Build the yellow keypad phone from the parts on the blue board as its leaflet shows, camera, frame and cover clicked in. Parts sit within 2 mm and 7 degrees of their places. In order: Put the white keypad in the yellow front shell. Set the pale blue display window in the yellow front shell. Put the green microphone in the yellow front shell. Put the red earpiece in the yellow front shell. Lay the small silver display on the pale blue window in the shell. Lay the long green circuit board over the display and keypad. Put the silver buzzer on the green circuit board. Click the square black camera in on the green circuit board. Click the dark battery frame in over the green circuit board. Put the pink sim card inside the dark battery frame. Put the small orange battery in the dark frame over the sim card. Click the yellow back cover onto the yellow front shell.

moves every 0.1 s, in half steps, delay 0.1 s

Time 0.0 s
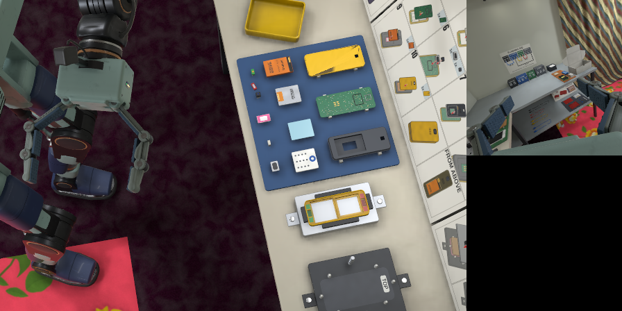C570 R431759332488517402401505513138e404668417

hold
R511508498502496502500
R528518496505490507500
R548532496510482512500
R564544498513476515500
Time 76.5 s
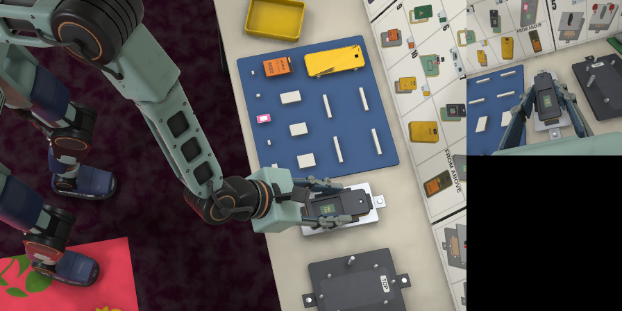C570 R527834347575565515520501402046e443714372

R500530500499500506500
R500536500
R500540500
R500540500498500508500
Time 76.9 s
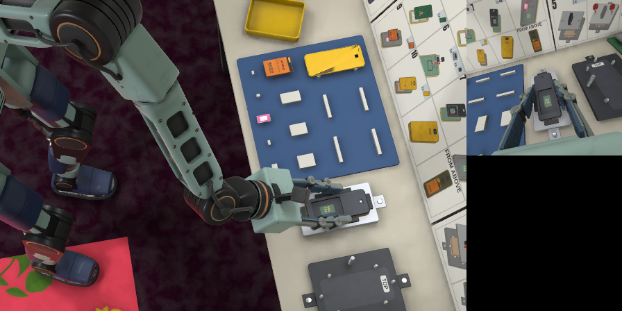C570 R527834347574565515520500402046e444715372

hold
hold
R500532500499500506500
R500524500499500504500
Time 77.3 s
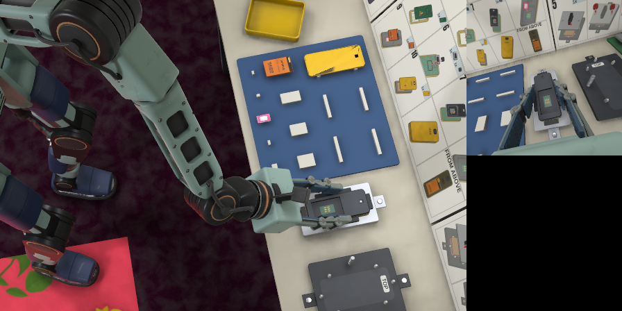C570 R527834347574565515520500402046e444715372

R500516502
R500508502500500502500
R500500500500500500500
R500494500
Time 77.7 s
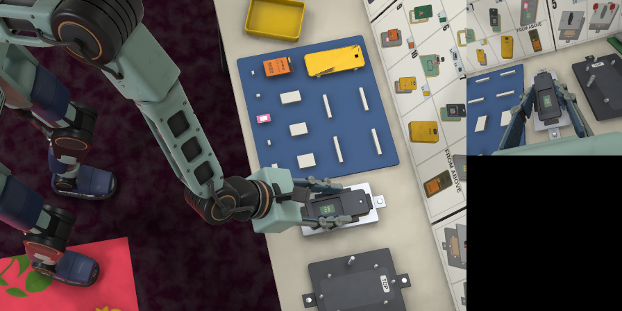C570 R527834347574565515520500402046e444714372

hold
hold
R500498500
hold
hold
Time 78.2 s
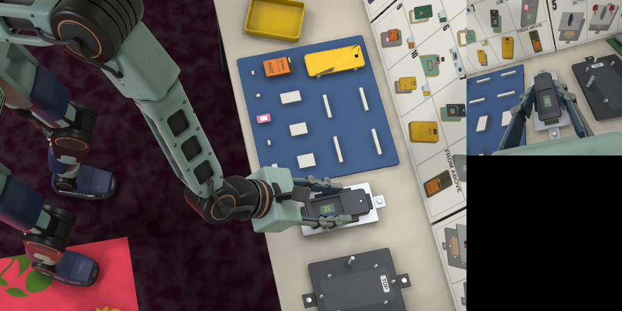C570 R527833347574565515520500402046e443713372

hold
R500504500
R500508500500500500510
hold
hold
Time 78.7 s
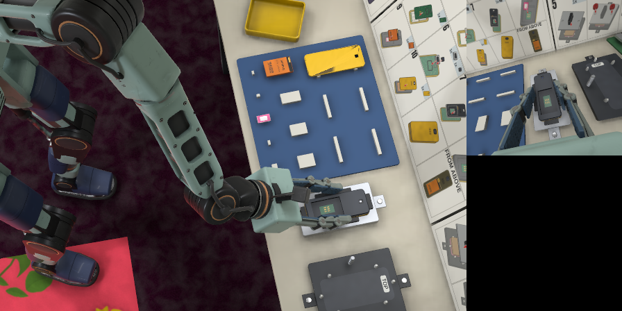C570 R527834347574565515520500402047e443714372

hold
hold
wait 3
R500488502500502500480
R497474505500506500500
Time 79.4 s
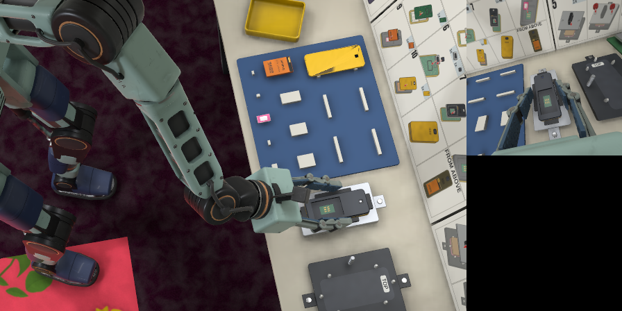C570 R527834347574565515520500402057e443714372

R490466516500514502500
R486472526499524504500
R483478533499530506500
R478484536500534508500
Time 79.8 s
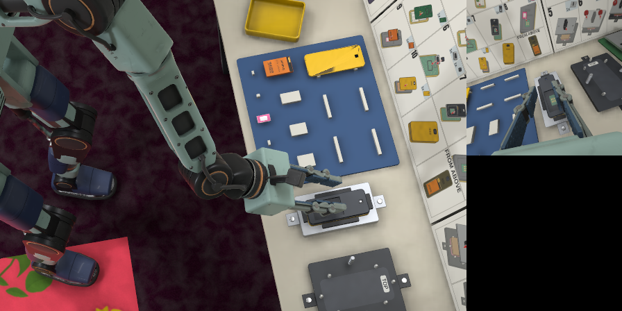C570 R525828351574567505507500400037e442706378

R476488536500536508500
R478492534501536506500
R478494534501536506500
R476496536501536506500
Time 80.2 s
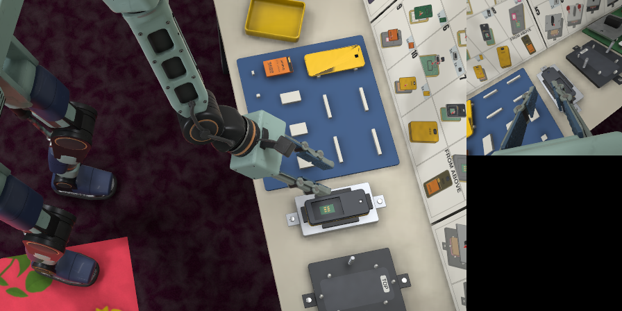C570 R520825358570571487480501402037e440699395

R478496534501536506500
R478498534501536506500
R478500536503536507500
R476500536503536507500
